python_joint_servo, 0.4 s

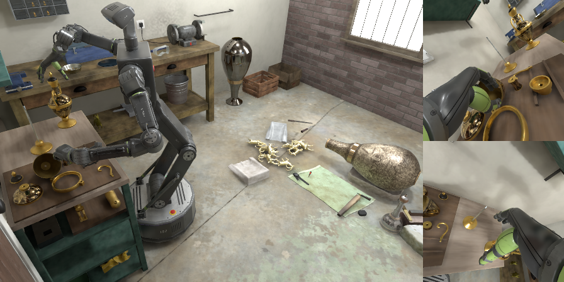R joints 108 17 -78 109 75 -101 89, 427 11 1190, 0 0 -100, 100 0 0, 96, tips 15 -12 123, 21 106 124, 4 106 125, -13 107 122, -28 104 102. L joints -24 55 15 104 119 -46 -74, 398 331 914, 35 -38 -85, -58 63 -52, 26, tips 15 -26 125, 24 -67 125, 6 -67 125, -10 -40 66, -21 -39 60. Torso joints 471. Base. Camera -20 1547 1785, -19 -79 -58, -97 24 0
right.servo_j([1.889, 0.299, -1.367, 1.909, 1.305, -1.767, 1.547])
right.gripper.move(0.096)
right.move_thumb(0.015, -0.012, 0.123)
right.move_index(0.021, 0.106, 0.124)
right.move_middle(0.004, 0.106, 0.125)
right.move_ring(-0.013, 0.107, 0.122)
right.move_little(-0.028, 0.104, 0.102)
left.servo_j([-0.413, 0.953, 0.254, 1.822, 2.074, -0.803, -1.284])
left.gripper.move(0.026)
left.move_thumb(0.015, -0.026, 0.125)
left.move_index(0.024, -0.067, 0.125)
left.move_middle(0.006, -0.067, 0.125)
left.move_ring(-0.010, -0.040, 0.066)
left.move_little(-0.021, -0.039, 0.060)
torso.move(0.471)
base.move(0.000, 0.000, 0.000)

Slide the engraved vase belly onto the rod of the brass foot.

left.servo_j([-0.358, 0.915, 0.178, 1.739, 2.082, -0.813, -1.370])
left.gripper.move(0.025)
left.move_thumb(0.015, -0.027, 0.124)
left.move_index(0.023, -0.067, 0.126)
left.move_ring(-0.010, -0.040, 0.067)
